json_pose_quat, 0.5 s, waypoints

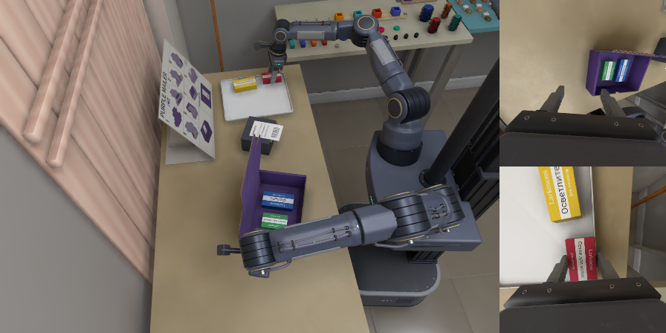R 535 -538 837, 18 3 -98, 17 -99 0, 54. L 548 348 1001, -5 -34 -94, -12 -93 34, 70. Base. Camera 525 707 1928, 7 -57 -82, -100 -4 -5
{"right": {"position": [0.535, -0.538, 0.837], "rotation": [0.008, -0.992, -0.083, -0.090], "gripper": 0.054}, "left": {"position": [0.548, 0.348, 1.001], "rotation": [0.171, 0.983, -0.065, -0.012], "gripper": 0.070}, "base": [0.000, 0.000, 0.000]}

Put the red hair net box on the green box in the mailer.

{"right": {"position": [0.514, -0.441, 0.889], "rotation": [0.007, -0.992, -0.084, -0.092], "gripper": 0.047}, "left": {"rotation": [0.172, 0.983, -0.065, -0.011]}}
